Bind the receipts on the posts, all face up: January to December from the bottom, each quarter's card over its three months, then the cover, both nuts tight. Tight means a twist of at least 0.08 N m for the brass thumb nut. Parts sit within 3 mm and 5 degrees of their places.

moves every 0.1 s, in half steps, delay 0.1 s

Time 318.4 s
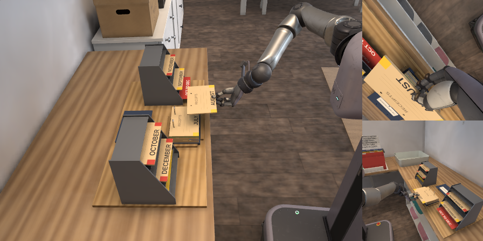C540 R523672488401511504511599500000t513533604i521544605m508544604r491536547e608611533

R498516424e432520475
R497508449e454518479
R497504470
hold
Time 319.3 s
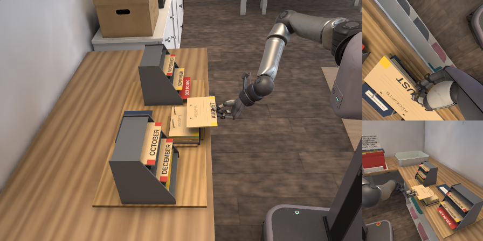C540 R523675474401511504511599499000t513533604i521544605m508544604r491536547e595616528

Rr500498501
Rr500498501
Rr500498501
Rr500498501
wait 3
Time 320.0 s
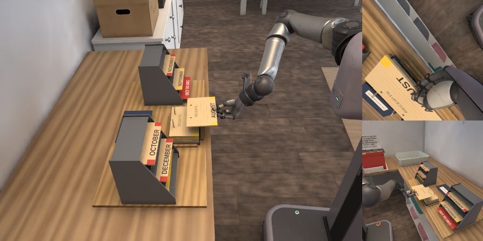C540 R523675474401511504511599499000t514533604i521545605m507544604r491532549e595615528

hold
hold
hold
R500500497
hold
hold
R498500499
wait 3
R477492498503502502500
R452488498506502502500
R434490499
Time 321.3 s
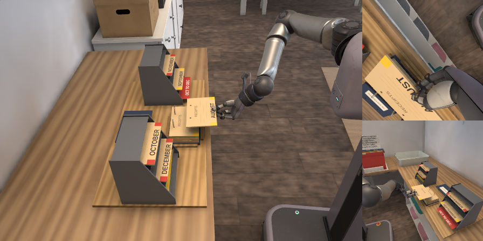C540 R523676474401511504511599499000t514533604i521545605m507544604r491532549e594616527

R428496500503502502500
R437502502
R447504501
R463506500
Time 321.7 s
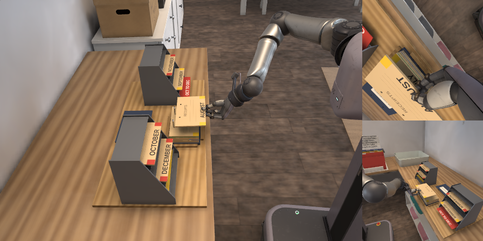C540 R512675474401509505509600502000t514533604i521545605m507544604r491532549e588615524

R476506500
R487508501
R494508498
R500512497
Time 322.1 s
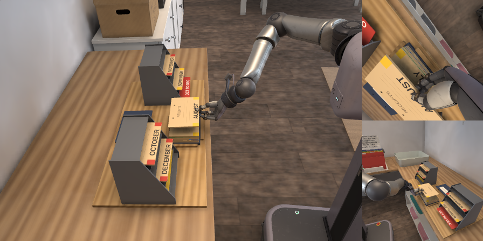C540 R506676474401509505509600502000t514533604i521545605m507544604r491532549e585615522

R502512497
R501510498
hold
hold
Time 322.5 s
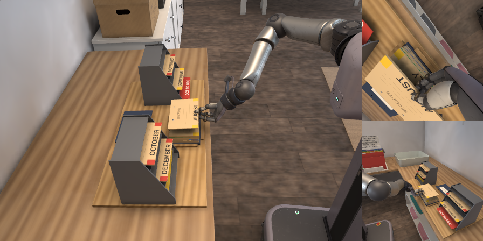C540 R506678474401509505509600502000t514533604i521545605m507544604r491532549e585616522

hold
R501498498
hold
R501500498500500493500
R500504497500500483500
R498506499499500474500
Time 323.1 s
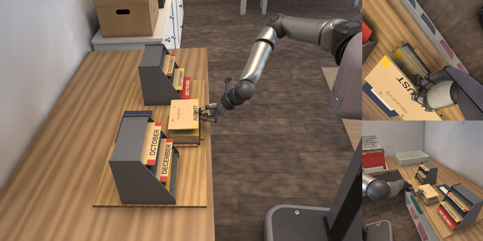C540 R506678474401509505510600502000t514533604i521545605m507544604r491532549e584616522

R497508498499500470500
R497506498500500473500
hold
R500502497500500490500
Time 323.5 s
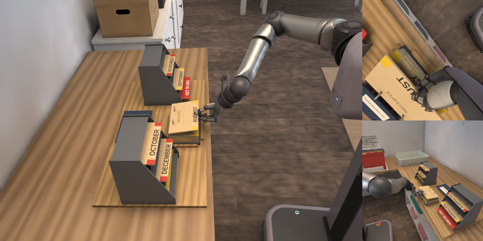C540 R506680474403524505524597502000t514533604i521545605m507544604r491532549e582613520

hold
hold
hold
R506498499t503518492i498494497m498493496
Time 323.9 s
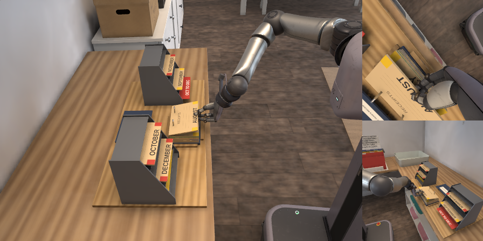C540 R506680474404528505528596501000t514533604i521545605m507544604r491532549e581612520

R513496499t501506498i499498499m499497499
R530494499t500499500i500501500m500501500
R546490498500502497500t500498500i500502500m501502500
R554488507497510490500t500497500i500503500m501503500
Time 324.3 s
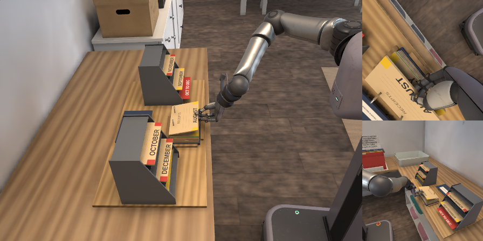C540 R508680474404528505528596501002t514531605i521546605m507546605r491532549e582612521

R548486520496518482500t500497500i500503500m501504500
R533490536493528475500t499497500i500503500m499504500r500501503
R520490551492532470500r500501504
R512492580491536471500r500501504
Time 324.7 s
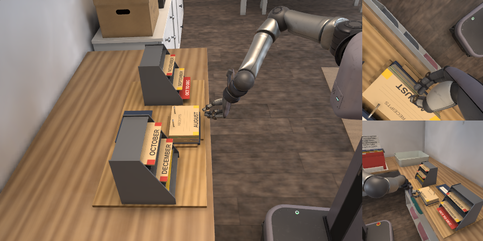C540 R515679478408537514537593496008t513528604i520549605m507550605r491532551e586610523

R508492605492536477500i500501501m499501501r500501503
R508494626494532484500m499501501r500501502
R507496638497528490500r500501502
R500498643498518496500i499500500m499500500e565500527
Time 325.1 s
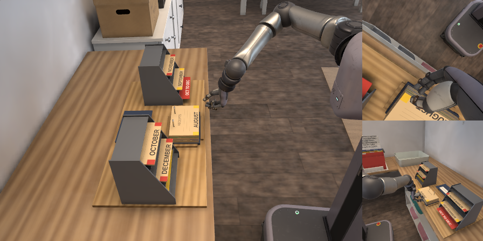C540 R516678495418549528546587484010t513528604i521551606m506551605r491534554e591607526

R492496645500508500500e560504523
R476498643500492503500
R463498636500476503500
R448498623500464503500
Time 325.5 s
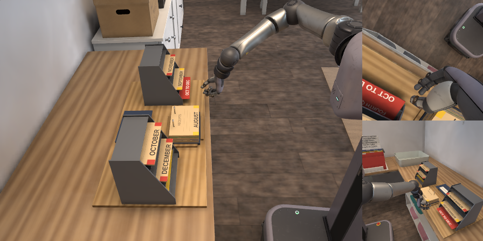C540 R514678518419550531547587482010t513528604i520551606m505551605r491534556e600607530

R438496606502458501500
R435496584502460501500
R436496562502464501500
R444496541503472500500
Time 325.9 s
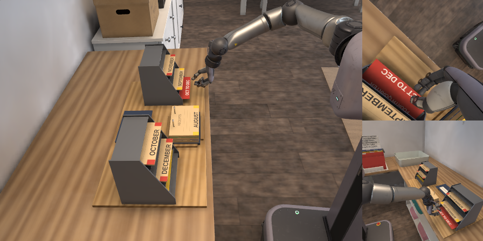C540 R505678534414550513549587492010t513528604i520551606m505551605r491534556e599608530

R454496526501480498500
R472496512501488498500
hold
R496498499
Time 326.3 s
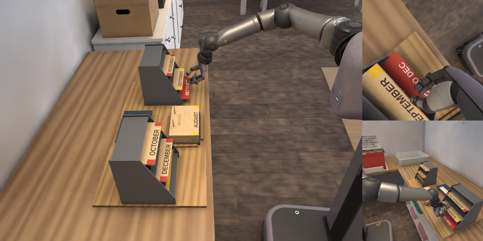C540 R497678538414550504550586498010t513528604i520551606m505551605r491534556e592609527

hold
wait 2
R488496499
R476496500
R468496499
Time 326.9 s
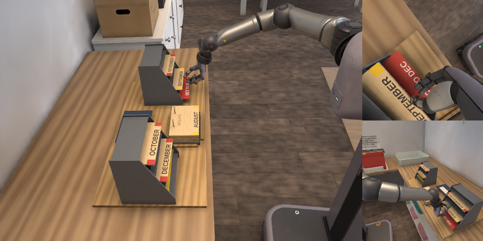C540 R497678538414550503550587498010t513528604i520551606m505551605r491534556e591609526

R468498499
R478498499
hold
hold
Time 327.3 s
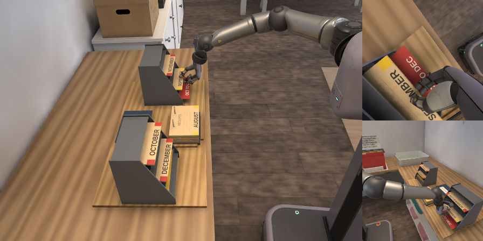C540 R492678538414550503550586498010t513528604i520551606m505551605r491534556e586610524

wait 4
R501496498
hold
hold
Rt500504500i500494500m500495500
hold
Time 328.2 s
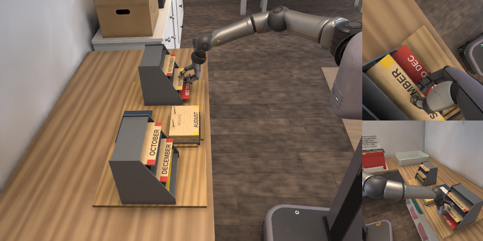C540 R491678539414550503550587498010t513528604i520551606m505551605r491534556e586610523

Rt500504500i500493500m500495500
Rt500501500i500497499m500494500
Rt500504498i499496498m500498498
Rt501514495i498492496m500496497r500500498
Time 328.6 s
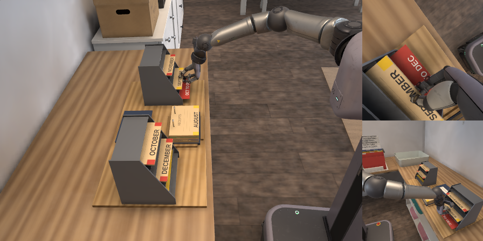C540 R491678539414550503550587498003t513529605i520545606m505545606r491534556e586610523

Rt503524490i498491495m499494495
Rt503526489i498491495r500500497
Ri497489494m499492496
Ri497488495r500500498
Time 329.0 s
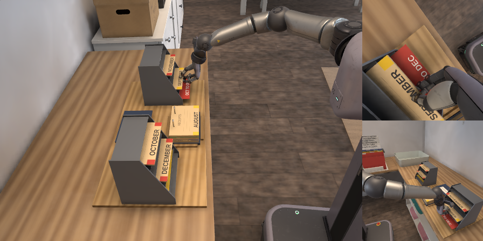C540 R491678539413550503550587498000t513533604i520545606m504545604r491534553e586610523

R508498499500500503500t503521491m500490495r500500498
R518498498500500507500
R536500499502500514500r500500498
R554500497502500521500
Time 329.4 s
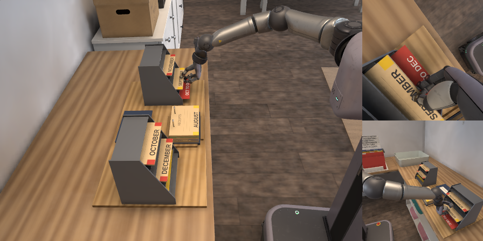C540 R492678539412548503548588498000t513533604i520544606m505545605r491534551e587610524

R575500495503500530500r500501498
R599500493502500538500
R616498490501500540500
R631498486500498537500m500491496r500501498
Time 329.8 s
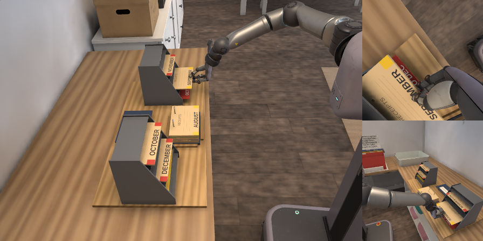C540 R502678539407536505536593499000t513533604i520544606m505545604r491535549e601609531

R622498467501498530500
R602496438501498523500
R565496406500498517500
R529494381
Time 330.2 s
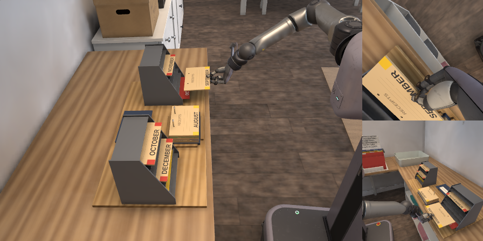C540 R523677534402518504518598500000t513532604i520543605m506544604r491536547e623609534

R504494367500500507500
R495494360500500507500
R491494358
R493492359500500507500
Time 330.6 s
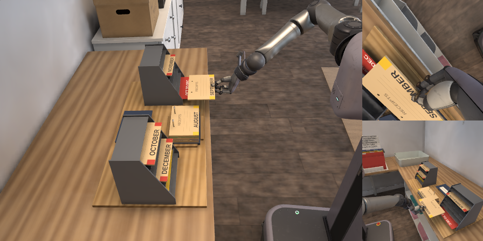C540 R525677514401514504514599500000t513532604i520543605m506544604r491536547e624610534

R493492359e420516492
R494494358e413526487
R494494365500500503500t503523489m499493496e408530481
R493496379e409526476
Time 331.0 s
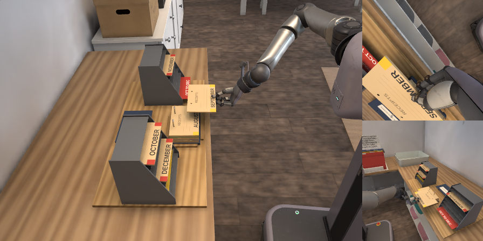C540 R524676492401511504511599500000t513532604i520543605m506544604r491536547e612612533

R494498402
R495498422
R497498446
hold
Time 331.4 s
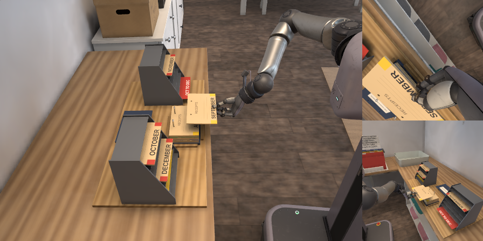C540 R523675476401511504511599500000t513532604i520543605m506544604r491536547e599616529

hold
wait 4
R500500497
hold
hold
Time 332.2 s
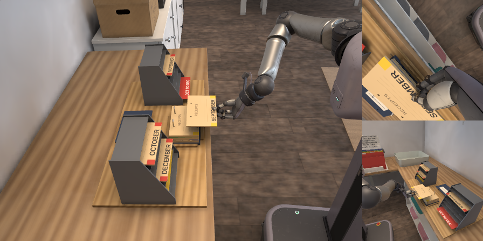C540 R523675474401511504511599500000t513532604i520543605m506544604r491536547e596616528

hold
Rm499493497r500498501
hold
Rr500498501
Rr500498501
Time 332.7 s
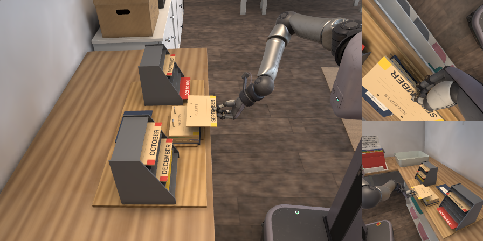C540 R523675474401511504511599500000t513533604i520543605m505544605r491534548e595617528

Rr500498501
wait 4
R476494500495500494500
R452488502491500489500
R432488502
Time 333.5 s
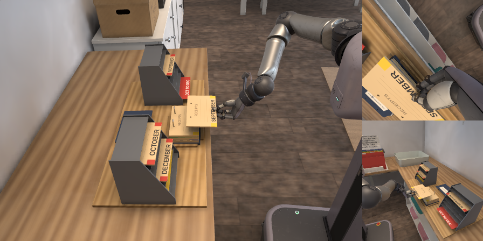C540 R523675474401511504511599499000t513533604i520543605m505544605r491532549e595616528

R427494502495500494500
R434500502
R444504502
R463506500
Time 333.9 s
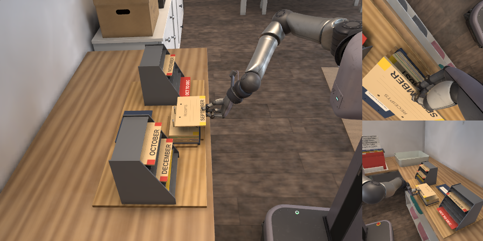C540 R513674474401516503516599496000t513533604i520543605m505544605r491532549e590614525

R476506500
R488508499
R496508499
R500512497
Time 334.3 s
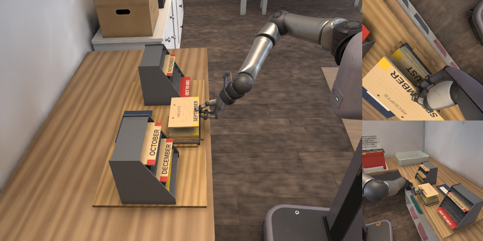C540 R506676474401516503516599496000t513533604i520543605m505544605r491532549e587614523

R501512498
hold
R501504498
hold
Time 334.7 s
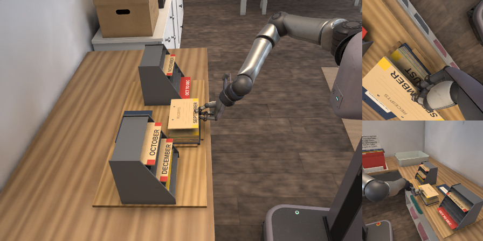C540 R506677474401516503516599496000t513533604i520543605m505544605r491532549e586615523

hold
hold
R500500497500500490500
R498502499498500479500
R497504498498500469500
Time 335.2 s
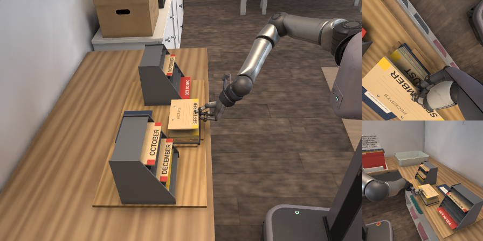C540 R506678474401516503516599496000t513533604i520543605m505544605r491532549e586615523

R496504499498500469500
R497502498499500477500
hold
hold
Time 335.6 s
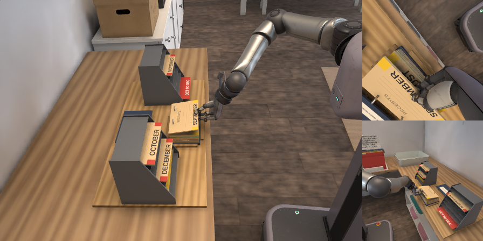C540 R506679474405531503530595495000t513533604i520543605m505544605r491532549e583612522

R500498497500500497500
hold
hold
hold
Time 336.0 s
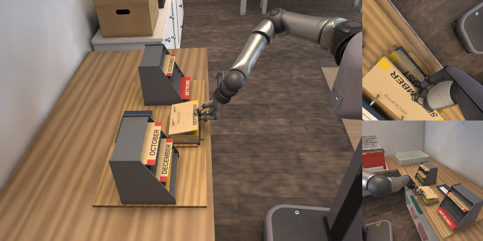C540 R506679474406535503534594494000t513533604i520543605m505544605r491532549e583611521

hold
R504498498t501512496i499494498m500496499
R510498497t501500500i500499500m500499500
R521496498t500499500i500501500m500501500
R537492497502500501500t500498500i499503500m500503500
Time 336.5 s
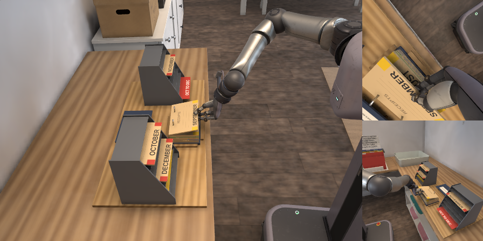C540 R506679474406535503534594494000t513532604i520544606m506545605r491532549e583611521

R554484497502500504500t500497499i500505500m500504499
R568474495503500510500t500496500i500509500m500505500r500500502
R572464493504500518500t500497500i500506499r500501504
R572456493507500525500i500503499r500501505
